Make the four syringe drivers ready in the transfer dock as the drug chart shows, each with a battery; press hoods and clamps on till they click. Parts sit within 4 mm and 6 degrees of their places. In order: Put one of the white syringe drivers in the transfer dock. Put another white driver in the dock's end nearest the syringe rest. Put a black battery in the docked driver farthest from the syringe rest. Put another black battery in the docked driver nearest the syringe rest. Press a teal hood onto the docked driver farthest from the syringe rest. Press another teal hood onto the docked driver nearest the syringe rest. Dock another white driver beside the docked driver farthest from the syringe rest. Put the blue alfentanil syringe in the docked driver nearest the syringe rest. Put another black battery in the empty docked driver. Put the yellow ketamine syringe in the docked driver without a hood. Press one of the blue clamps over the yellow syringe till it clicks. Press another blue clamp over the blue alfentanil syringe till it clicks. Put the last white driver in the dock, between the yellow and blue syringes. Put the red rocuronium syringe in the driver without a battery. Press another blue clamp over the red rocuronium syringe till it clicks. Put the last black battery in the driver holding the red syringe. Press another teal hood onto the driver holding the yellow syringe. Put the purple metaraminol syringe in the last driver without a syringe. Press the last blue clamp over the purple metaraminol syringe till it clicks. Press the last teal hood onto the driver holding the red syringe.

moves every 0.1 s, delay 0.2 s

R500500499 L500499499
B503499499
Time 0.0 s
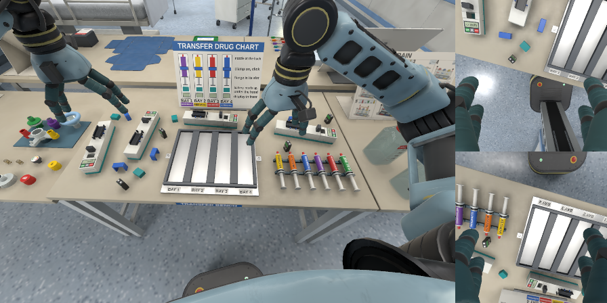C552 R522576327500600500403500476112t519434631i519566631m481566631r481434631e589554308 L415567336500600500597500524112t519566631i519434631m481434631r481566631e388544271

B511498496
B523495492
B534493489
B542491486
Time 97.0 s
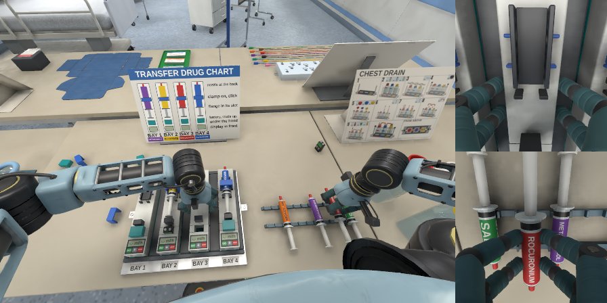C552 R576633303500600500400500493014t518485629i519515630m481515630r481485629e619545251 L472639305499600500600501507058t519537631i519463631m481463631r481537631e401573278

R429489511 L480459498496483499500r500501500
R426491511 L473467497495479499500
R425492511500500500500t501522489i499463475m499463475r499535478 L466477496495477499500
R425492511i499463475m499463475r499535478 L462486496495476499500
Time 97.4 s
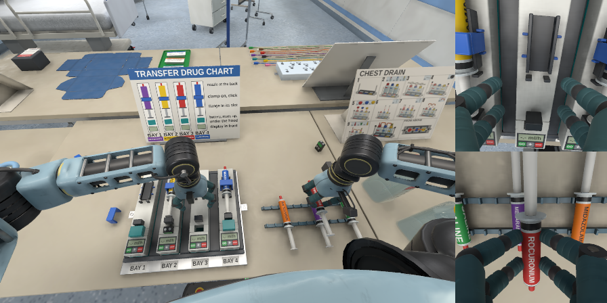C552 R557628307500600500400500493014t518485629i519515630m481515630r481485629e617552269 L468627305500600498598500518064t519540631i519460631m481460631r481540631e396568276

R425493510i499463475m499463475r499535478 L460492496495475498500
R426493510i499463475m499463475r499535478e447520570 L459496496495475498500
R425493510i499463475m499463475r499535478 L459498495495475498500
R426492510i499463475m499463475r499535478 L458499495495475498500
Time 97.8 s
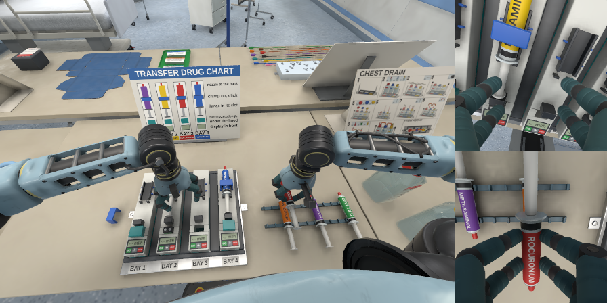C552 R535626310501600499400501493014t519485629i519515630m481515630r481485629e605560293 L458622304503600493590500543064t519540631i519460631m481460631r481540631e388567269

R426492510i499463475m499463475r499535478 L458500495496475497500
R426492511i499463475m499463475r499535478 L458500495496475497500
R426493511i499463475m499463475r499535478 L459500495496475497500
R426493511i499463475m499463475r499535478e427503529 L459500495496475497500
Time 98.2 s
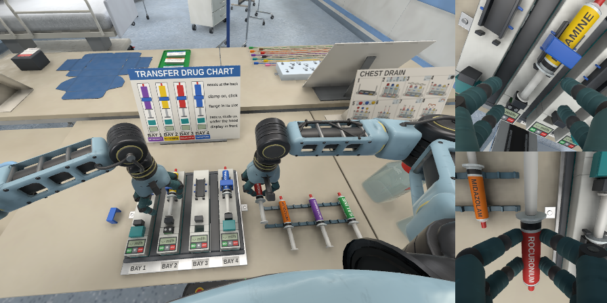C552 R510624314501600499400501493014t519485629i519515630m481515630r481485629e585565309 L444622302509599490574500568064t519540631i519460631m481460631r481540631e380566259

R426493511i499463475m499463475r499535478 L459499495497475496500
R427494511i499463475m499463475r499535478 L459499496498475496500
R434499510i499463475m499463475r499535478 L459499495498475496500
R443506508i499463475m499463475r499535478 L459500495498475496500
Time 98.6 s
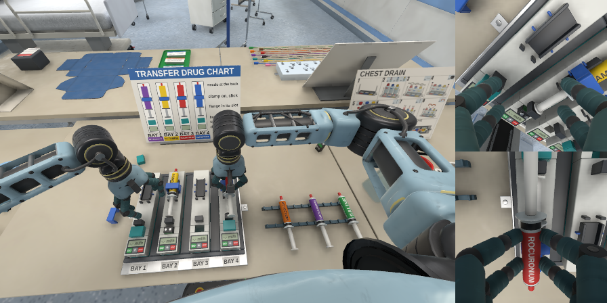C552 R490622317501600499400501493014t519485629i519515630m481515630r481485629e563566317 L433622301516598490556500583064t519540631i519460631m481460631r481540631e374564247

R461514506t499521490i499463475m499463475r499535478 L459500495498475496500
R478519504i499463474m499463474r499535478 L460501495498475496500
R491516502 L461504495498475496500
L464508496499476496500
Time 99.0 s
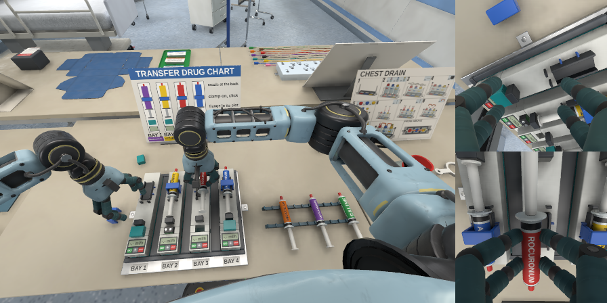C552 R473624320501600499400501493014t519485629i519515630m481515630r481485629e548567318 L421623300523597493532500595064t519540631i519460631m481460631r481540631e371562236

L467519496499477496500
L471528496500479496500
L479532497500484497500
L488530498
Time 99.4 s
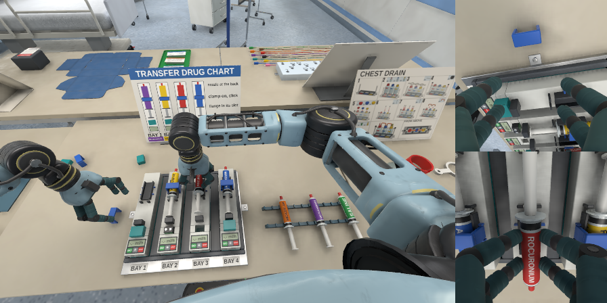C552 R471627320501600499400501493014t519485629i519515630m481515630r481485629e547569318 L409626299529596498507500600064t519540631i519460631m481460631r481540631e369560228

L495520499
L499511499500498500500
Ri499463475m499463474r499535478 L500504499
hold
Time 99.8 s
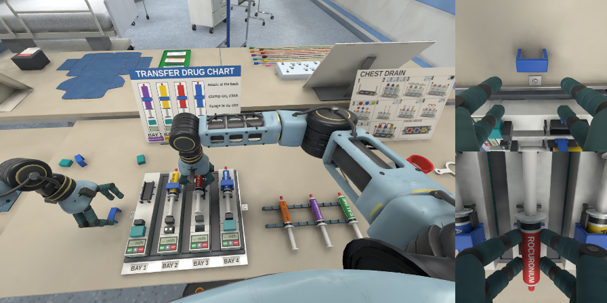C552 R471627320500600500400500493014t519485629i519515630m481515630r481485629e548569318 L405635299531595501496500600064t519540631i519460631m481460631r481540631e369561227

R501499499500501500500
hold
hold
hold
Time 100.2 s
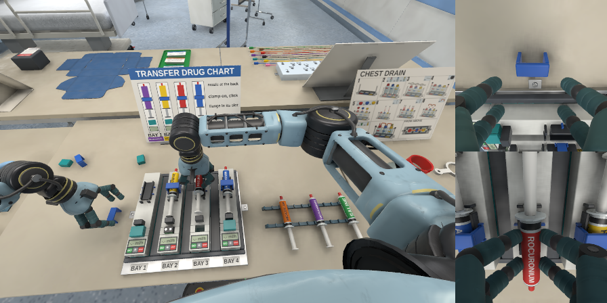C552 R471627320500600500400500493014t519485629i519515630m481515630r481485629e548569318 L405635299531595501496500600064t519540631i519460631m481460631r481540631e369561227

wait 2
R502500500i499463475m499463474r499535478 L502499499
R503500500i499463475m499463474r499535478 L503499500
Rt500521490i499463475m499463474r499535478
Ri499463475m499463474r499535478
Ri499463475m499463474r499535478
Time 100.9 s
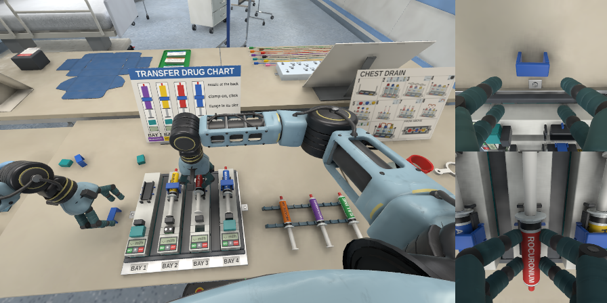C552 R472627320500600499400500494014t519485629i519515630m481515630r481485629e548569318 L405635299531595501496500600064t519540631i519460631m481460631r481540631e369561227

Ri499463475m499463474r499535478
Ri499463475m499463474r499535478
Ri499463475m499463474r499535478
Ri499463475m499463474r499535478 L501503499t500495500i500505500m500505500r500495500
R501500499501500501500i499463475m499463474r499535478 L501511499501500501500
R501503499i499463475m499463474r499535478 L501518499t500495500i500505500m500505500r500495500
R502506499i499463475m499463474r499535478 L501522500t500493500i500511499m500511499r500489499
R502510499i499463475m499463474r499535478 L501518500t500499500i500501500m500501500r500499500
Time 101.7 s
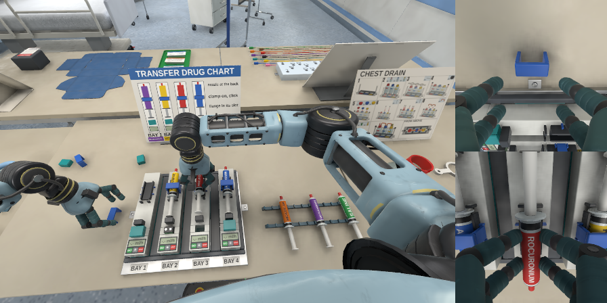C552 R472628320500600500400500494014t519485629i519515630m481515630r481485629e548569318 L405638299531595501496500600056t519536631i519464631m481464631r481536631e369562227

R501511499i499463475m499463474r499535478 L501512500
R501511499i499463475m499463474r499535478 Li500497500
R501509499i499463475m499463474r499535478 Li500498500m500498500r500502500
Ri499463475m499463474r499535478
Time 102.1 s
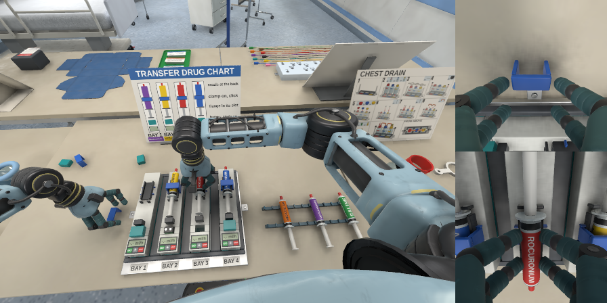C552 R472630320500600500400500494014t519485629i519515630m481515630r481485629e548570317 L405643299530595502496500600051t519534631i519467631m481467631r481534631e370564229

Ri499463475m499463474r499535478 L501499499
Ri499463475m499463474r499535478
Ri499463475m499463474r499535478
Ri499463475m499463474r499535478
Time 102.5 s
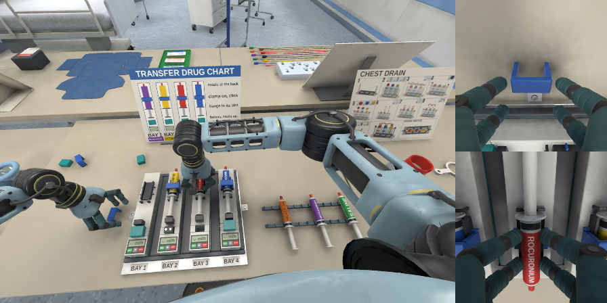C552 R472632320500600500400500493014t519485629i519515630m481515630r481485629e548571317 L405643299530595502496500600053t519534631i519466631m481465631r481535631e370564229

Ri499464475m499463474r499535478
Ri499464475m499463474r499535478
Rt500511496i499479490m499479489r499519491 Lt500488500i500512500m500512500r500488500
Rt500500501i500500501m500500501r500501500
Rt500498500i500502500m500502500r500498500 Lt500498500i500504500m500504500r500496500
Rt500496500i500504500m500504500r500496500 Lt500490497i500518495m500518495r500482495
R501495499t500493500i500508500m500508500r500493500 Lt500479492i500534485m500531486r500469486
R501485499t500491500i500510500m500510500r500491500 Lt500470488i500542478m500540479r500460479
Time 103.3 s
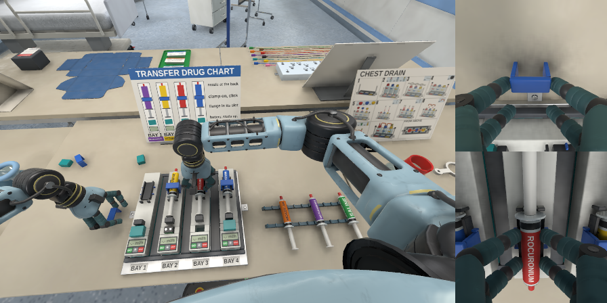C552 R472632320500600500400500494019t519482630i519517630m481517630r481482630e548571317 L405643299530595502496500600041t519528631i519471631m481474631r481526631e370564229

R507473502t500493501i500509501m500508501r500493501 Lt500472488i500540479m500527484r500473484
R517464506501502500500t500497501i500505501r500496501 L501498499t500472490i500540481m500516492r500484492
R533466512501506500500i500501501e529481504 L501493499t500475492i500536484m500512495r500488495
R548476519501511500500 L502485499t500478493i500534486m500509496r500491496
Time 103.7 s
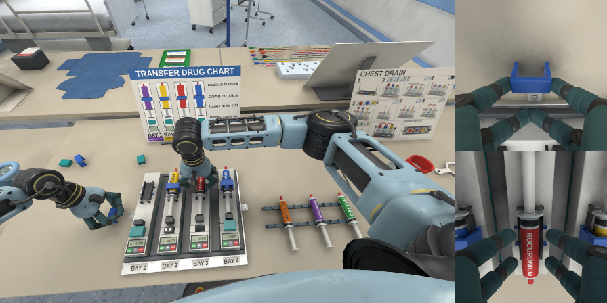C552 R473628320500600500400500494036t519474630i519526631m481526630r481474630e550568318 L405643299530595502496500600036t519526630i519474631m481495624r481505624e370564228

R561489524501516500500 L504473500500504500500t500480494i500532488m500508497r500493497
R569498528502520499500 L508461501500509500500t500482495i500529490m500505498r500495498
R573502529502522499500 L512455503500516500500t500484496i500526491m500502499r500498499
R574503530502523499500 L517456504500520500500t500486497i500524493m500501500r500499500
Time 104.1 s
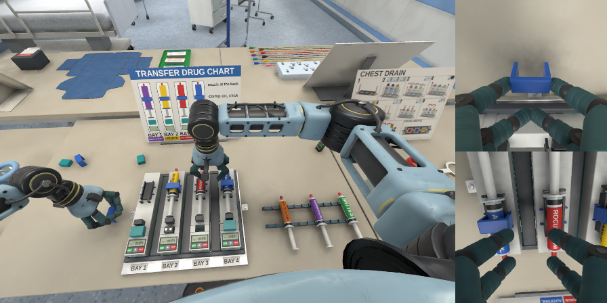C552 R486620326499600502400499505036t519474631i519526631m481527631r481473631e566565317 L406638299530595501497499600036t519525630i519473631m481494625r481506625e369562228

R575504530502523499500 L522462505500523500500t500487497i500522493m500499500r500501500
R575505530502524498500 L527469505500525500500t500488497i500520494m500498501r500503501e504499527
R575505529503524498500 L532474507500525500500t500489497i500519495m500497501r500504501
R574504530503524498500e542490474 L536480508500525500500t500489498i500518496m500496502r500504502
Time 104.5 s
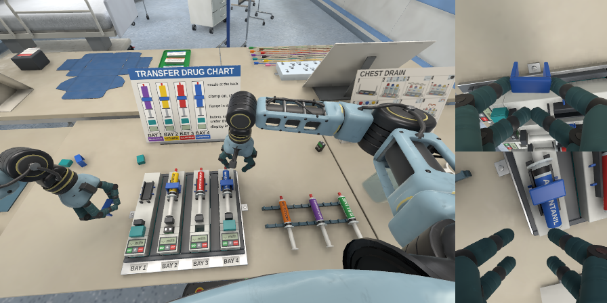C552 R508622336500600504404499528036t519474631i519526631m481527631r481473631e583564311 L410625300530595496517499598037t519526631i519473631m481493626r481507626e369561232

R574504529503524498500 L538485509500525500500m500497501
R574504529502524498500 L540490509500526500500i500519495r500501501
R573503530502524498500 L541493509500526500500
R573503530502524497500 L542494509500526500500t500490497i500517495m500499500r500501500
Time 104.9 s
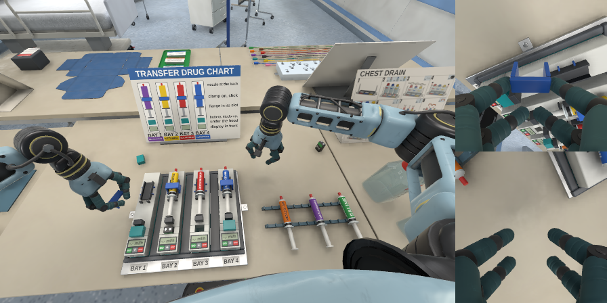C552 R530623345503600506414499552036t519474631i519526631m481527631r481473631e596561302 L421619303527595488543499590037t519526631i519473632m481490627r481511627e372562243

R573503530502524497500 L542495509500525500500t500491498i500516496m500498501
R573504529502523497500 L541496509500525500500i500515496r500503501
R573504529502523497500 L541496509500525500500r500502501
R573504529502523497500 L541496509500525500500i500516496r500501500
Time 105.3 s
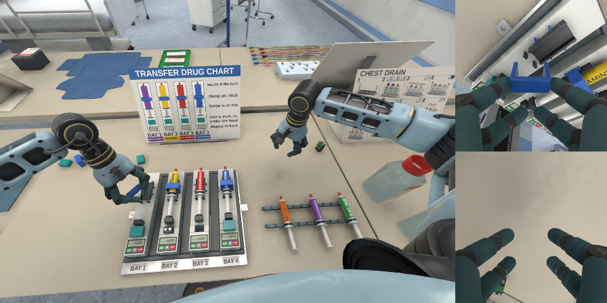C552 R553624355507600506430500572036t519474631i519526631m481527631r481473631e602560296 L433617306523595480566500575037t519526631i519473632m481488628r481512628e377564255

R573504529502523497500e503496497 L542496509500525499500t500490498
R573504529502523497500 L542496509500525499500
R570505528502520497500 L542496509501525499500
R564508526502516497500 L541496508501525500500
